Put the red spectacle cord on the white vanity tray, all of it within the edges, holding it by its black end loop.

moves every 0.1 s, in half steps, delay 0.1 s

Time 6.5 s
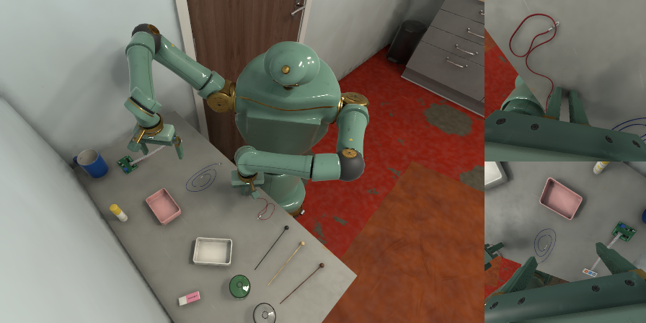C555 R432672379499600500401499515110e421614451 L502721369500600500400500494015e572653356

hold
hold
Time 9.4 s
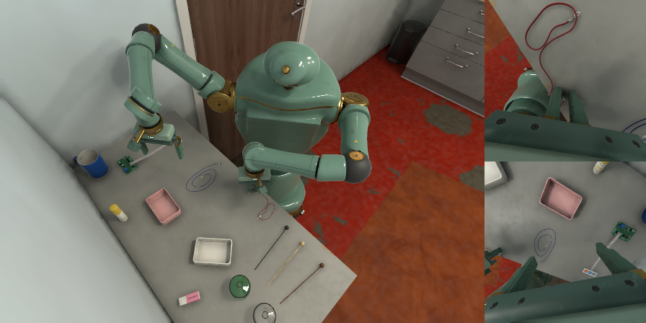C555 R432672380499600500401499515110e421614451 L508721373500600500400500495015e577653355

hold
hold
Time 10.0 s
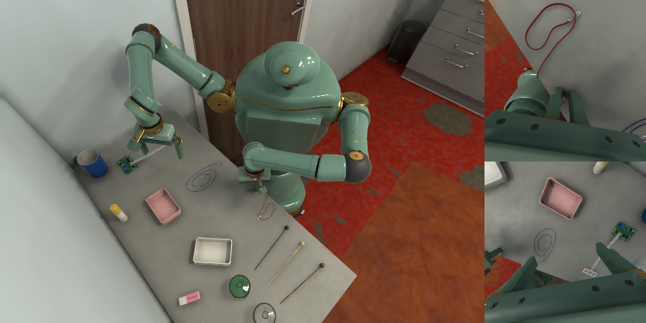C555 R432672380499600500401499515110e421614451 L508721373500600500400500495015e577653355

hold
hold
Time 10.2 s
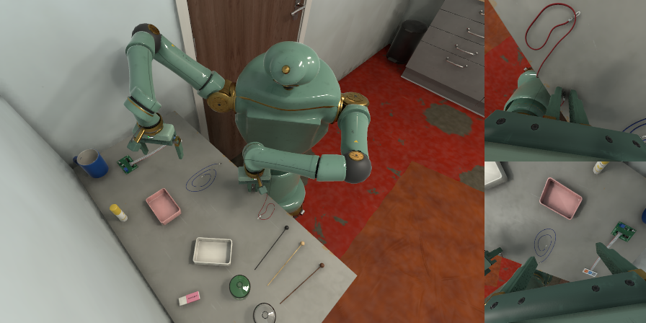C555 R432672380499600500401499515110e421614451 L508721373500600500400500495015e577653355

hold
hold
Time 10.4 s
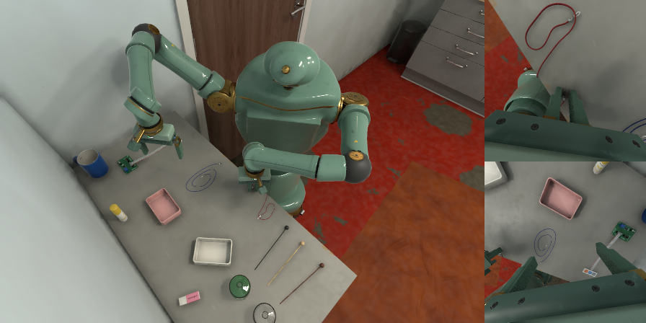C555 R432672380499600500401499515110e421614451 L508721373500600500400500495015e577653355

hold
hold
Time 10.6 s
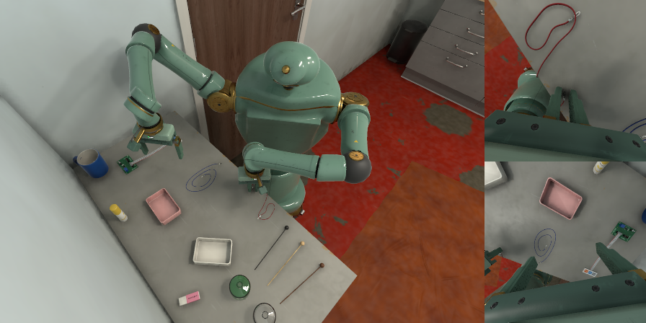C555 R432672380499600500401499515110e421614451 L508721373500600500400500495015e577653355

hold
hold
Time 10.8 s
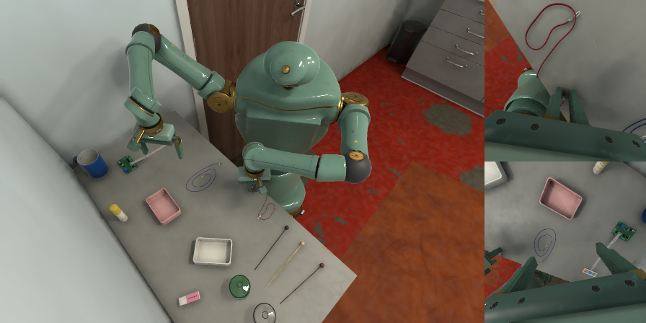C555 R432672380499600500401499515110e421614451 L508721373500600500400500495015e577653355

hold
hold
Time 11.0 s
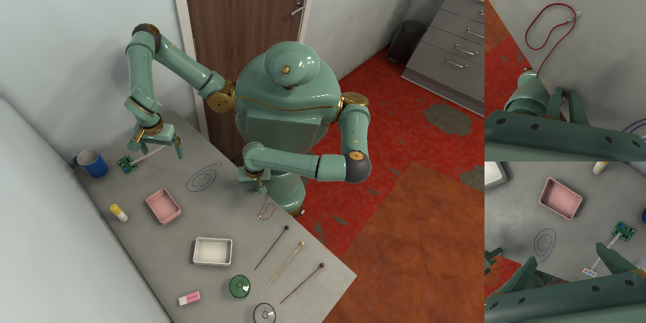C555 R432672380499600500401499515110e421614451 L508721373500600500400500495015e577653355

hold
hold
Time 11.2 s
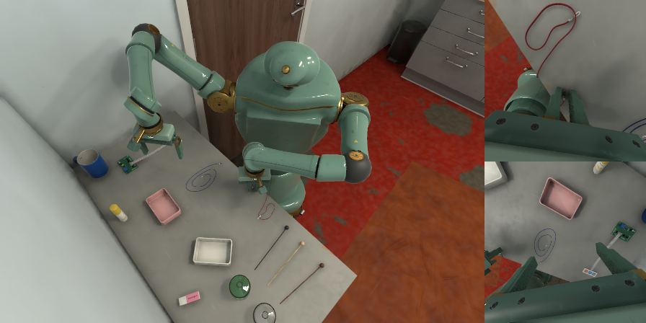C555 R432672380499600500401499515110e421614451 L508721373500600500400500495015e577653355

hold
hold
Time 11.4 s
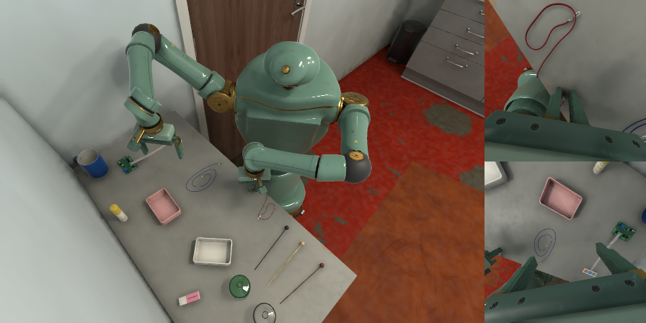C555 R432672380499600500401499515110e421614451 L508721373500600500400500495015e577653355

hold
hold
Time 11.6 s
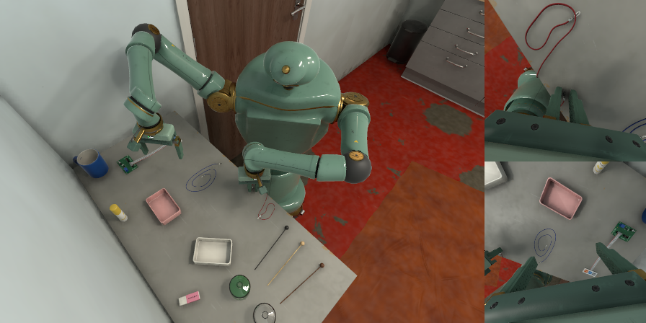C555 R432672380499600500401499515110e421614451 L508721373500600500400500495015e577653355

hold
hold
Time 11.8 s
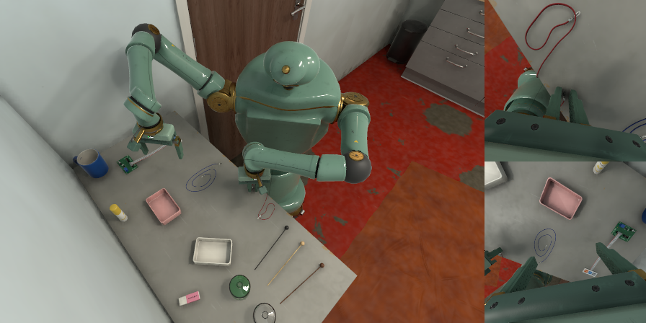C555 R432672380499600500401499515110e421614451 L508721373500600500400500495015e577653355

hold
L499502504500500500485
hold
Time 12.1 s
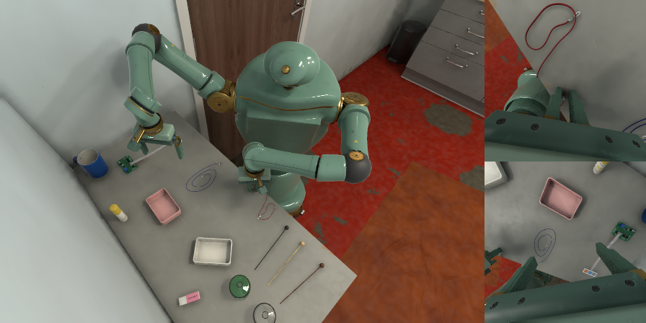C555 R432672380499600500401499515110e421614451 L508721373500600500400500495003e577653355

hold
hold
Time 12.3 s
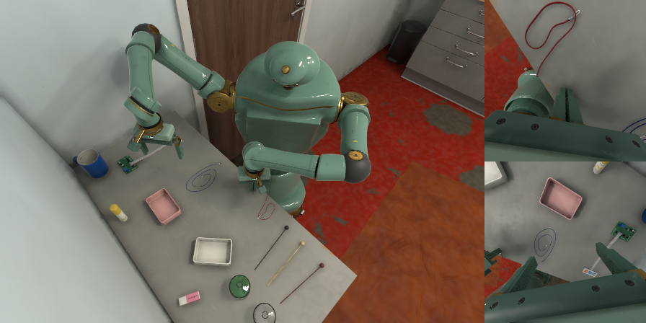C555 R432672380499600500401499515110e421614451 L508721374500600500400500495002e577653355

hold
hold
R500496502 L500498500
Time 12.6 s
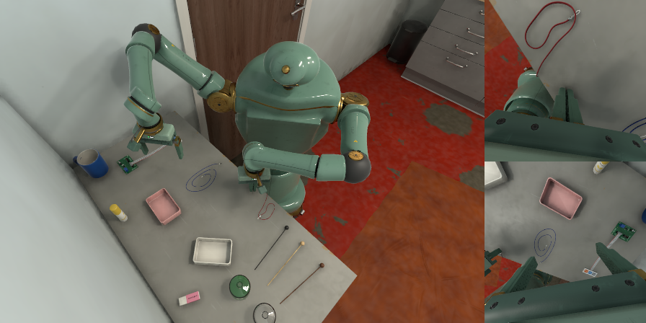C555 R432672380499600500401499515110e421614451 L508721374500600500400500495002e577653355

R501484502e499488504 L500486500e500476508
R501466504498500500500e501468506 L500466502e502448519
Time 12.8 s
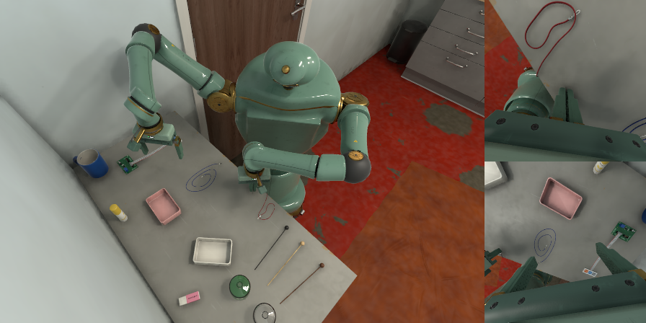C555 R432672380499600500401499515110e421613452 L508721374500600500400500495002e577652355

R501450506e506450508 L501448504498500501500e502430525
R501442506e513442505 L501442502e504428526
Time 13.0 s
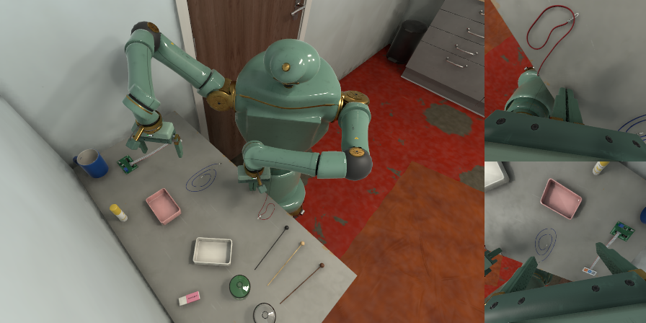C555 R432667380500600499401500515110e422608453 L508717374500600500400500494002e577644358

R502446500e512446503 L502446500e503436523
R500452498e508450502 L500452498e503442521
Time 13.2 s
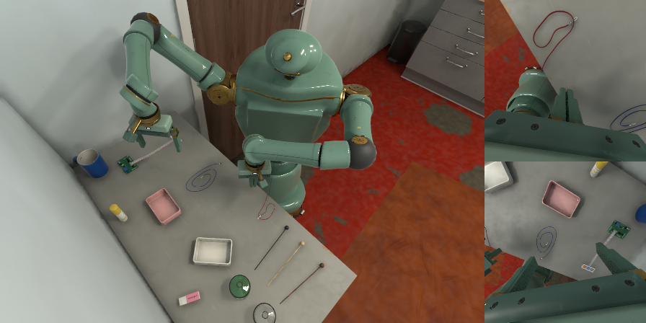C555 R432661381500600499401500515110e423602453 L508711374500600499400500495002e577637360

R500456500e506452501 L500456500e501446521
R500456502e506452499 L500456502e501448521
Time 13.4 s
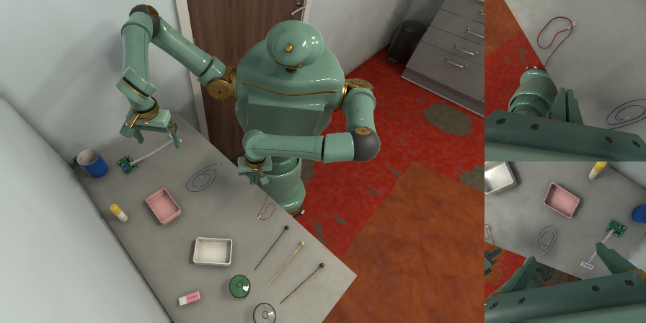C555 R432656380500600499401500515110e424597453 L508706374500600499400500494002e577632363

R500456500e504454499 L500456500e501448521
R500460498e503456497 L500460500e500452518
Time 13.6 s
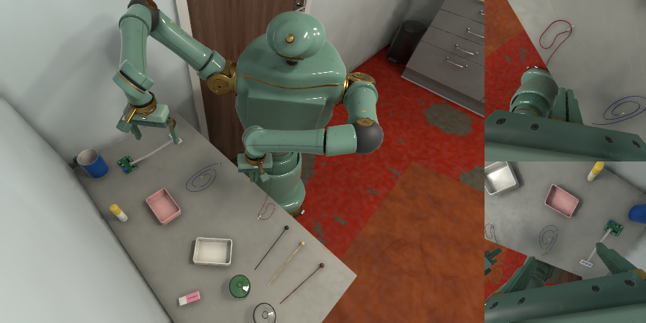C555 R432652380500600499401500515110e425592453 L508701374500600499400500495002e577626365

R500472498e499462494 L500472498e498460516
R500488498502500500500e498478493 Le498478510
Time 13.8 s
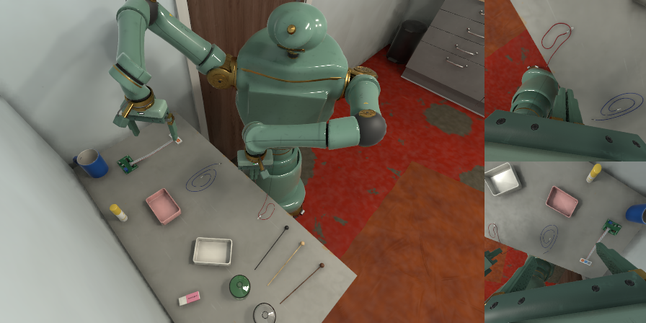C555 R432648380500600499401500515110e425588452 L508697374500600499400500495002e577622366

L500498500502500500500
R500502498
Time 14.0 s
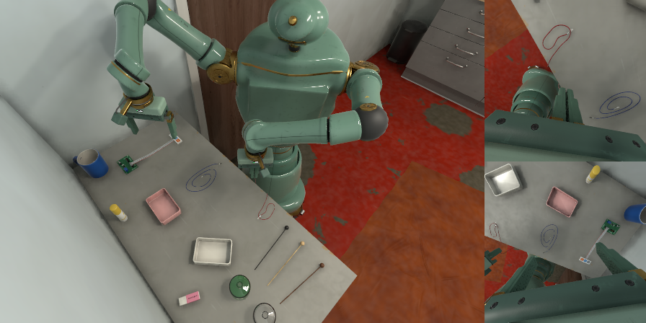C555 R432647380499600500401499515110e424587451 L508697374500600499400500495002e577621367

hold
hold
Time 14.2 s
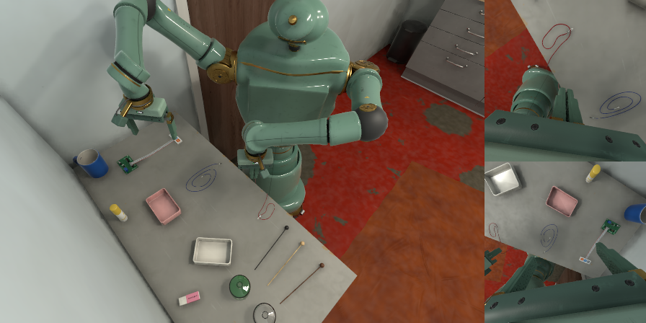C555 R432648379499600500401499515110e424587451 L508697373500600500400500494002e577621367

hold
hold
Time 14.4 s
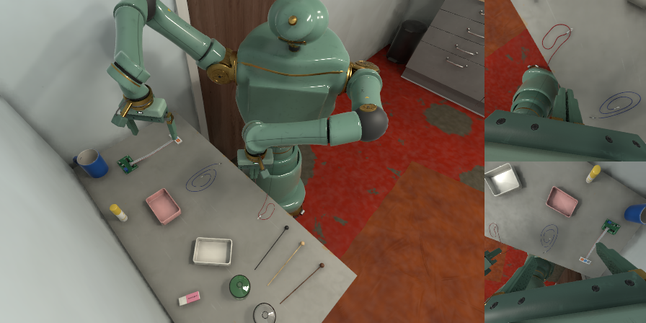C555 R432647380499600500401499515110e424587451 L508697374500600500400500495002e577621367

hold
hold
L501490502498498500500
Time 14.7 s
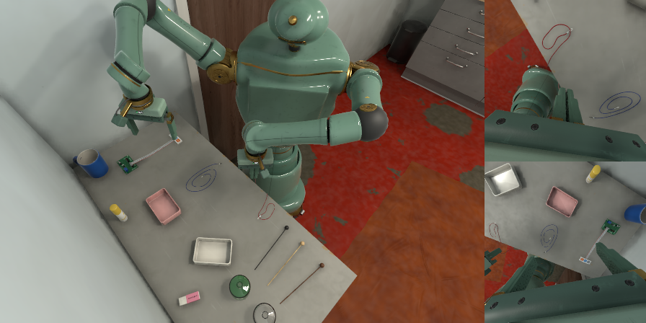C555 R432647379499600500401499515110e424587451 L508697373500600500400500495002e577621367

L501480502
L500466502498500500500
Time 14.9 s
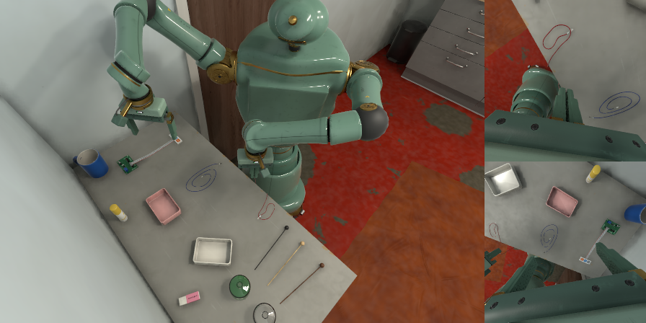C555 R432647379499600500401499515110e424587451 L508695374500600499400500494002e577620367

L500452500497502503500
L500432500494504507500
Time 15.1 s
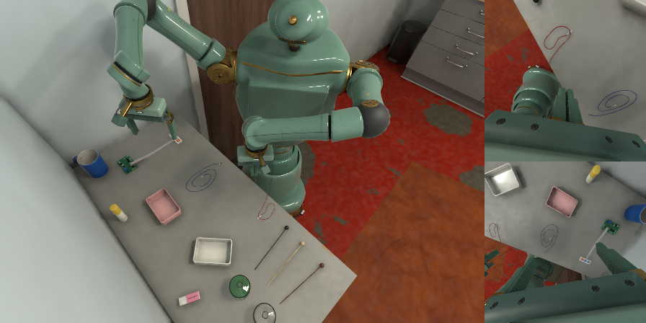C555 R432647379500600500401499515110e424587451 L508690373499600498400499494002e578617368

L500416498489506512500
L500402492486508515500
